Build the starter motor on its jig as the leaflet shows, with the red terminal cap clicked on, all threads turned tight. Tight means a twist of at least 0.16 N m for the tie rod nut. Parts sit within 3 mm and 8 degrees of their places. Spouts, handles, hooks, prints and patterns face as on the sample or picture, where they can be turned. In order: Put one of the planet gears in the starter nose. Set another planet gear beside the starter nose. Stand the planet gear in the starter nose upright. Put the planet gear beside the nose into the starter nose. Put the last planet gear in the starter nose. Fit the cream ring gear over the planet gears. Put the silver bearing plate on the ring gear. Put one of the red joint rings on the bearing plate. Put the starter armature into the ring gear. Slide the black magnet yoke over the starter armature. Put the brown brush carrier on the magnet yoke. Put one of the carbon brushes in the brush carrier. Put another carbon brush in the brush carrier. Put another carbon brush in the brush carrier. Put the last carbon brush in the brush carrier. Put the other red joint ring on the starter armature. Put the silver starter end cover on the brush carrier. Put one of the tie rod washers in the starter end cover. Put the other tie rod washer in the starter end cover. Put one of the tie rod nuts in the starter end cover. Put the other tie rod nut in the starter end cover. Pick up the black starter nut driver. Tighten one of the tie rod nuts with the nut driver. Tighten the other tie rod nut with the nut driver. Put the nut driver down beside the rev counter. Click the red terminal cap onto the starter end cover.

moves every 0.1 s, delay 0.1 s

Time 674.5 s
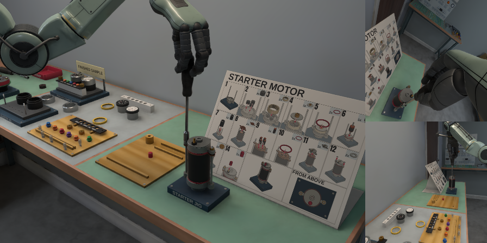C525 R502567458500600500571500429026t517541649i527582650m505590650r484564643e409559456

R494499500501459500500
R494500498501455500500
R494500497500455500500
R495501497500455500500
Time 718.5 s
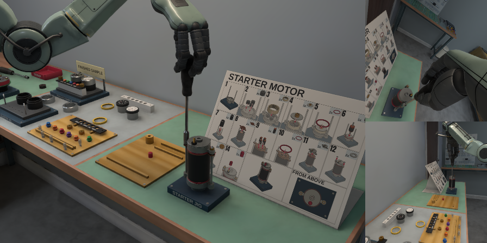C525 R502567457500600500559500420027t517541649i527582650m505590650r484563644e412556458

R496500500500472500500
R494500500500461500500
R493500499500455500500
R494500498501455500500
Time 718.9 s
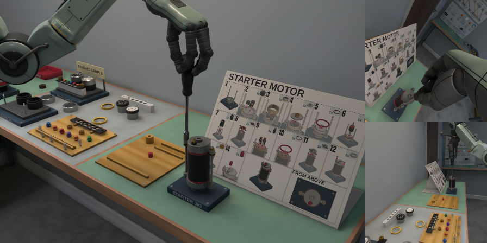C525 R500567458500600499592500462027t517541649i527582650m505590650r484563644e405563450

R495500497501456500500
R495500497501456500500
R496500496501455500500
R496500495501455500500
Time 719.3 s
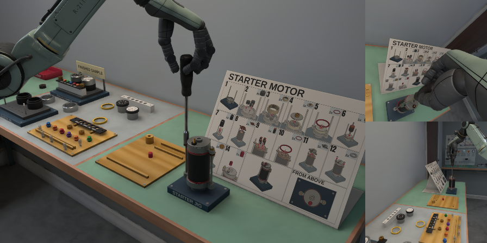C525 R498567456500600499596500528027t517541649i527582650m505590650r484563644e404564440

R497500494501456500500
R498500494501456501500
R499500494501456501500
R500499494501461501500
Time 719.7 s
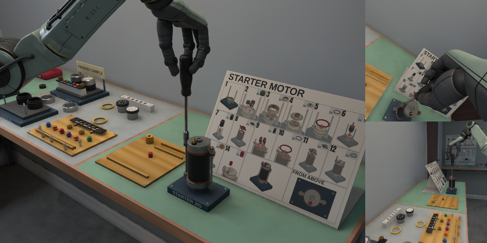C525 R497567454500600499564500577027t517541649i527582650m505590650r484563644e410560434

R501499495501470501500
R500499498500482500500
R500500499500493500500
R499500500
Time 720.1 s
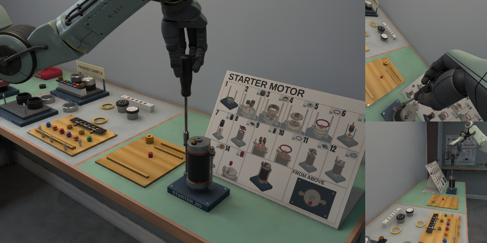C525 R497567453500600500531500595027t517541649i527582650m505590650r484563644e419552430

hold
hold
Rt502513497i500495500m500492499
Rm500492499
